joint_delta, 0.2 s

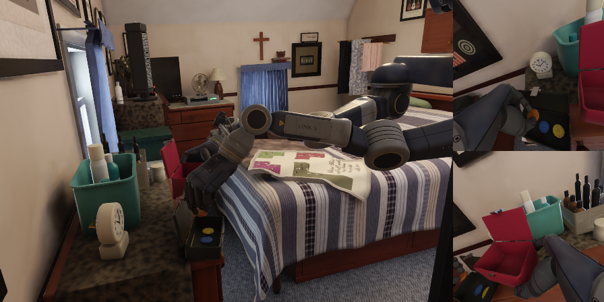R joints -8 81 90 54 -17 -74 -19, 735 -248 1028, 29 79 -53, 94 -34 0, 79, tips 15 0 124, 23 100 126, 6 90 125, -10 43 56, -22 42 51. L joints -28 85 34 21 -49 -64 40, 755 -29 1034, 9 -18 -98, -95 -30 -3, 3, tips 15 -34 124, 15 -61 125, 6 -44 67, -10 -41 60, -22 -40 55. Torso joints 580. Camera 859 604 1365, -25 -92 -29, -96 28 -5

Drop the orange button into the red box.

R500500501500501500499485t503536498i500491502m500482497r500500500l501499500 L457511535547480510522497t500497499i500503499m500500500r500500500l501501499
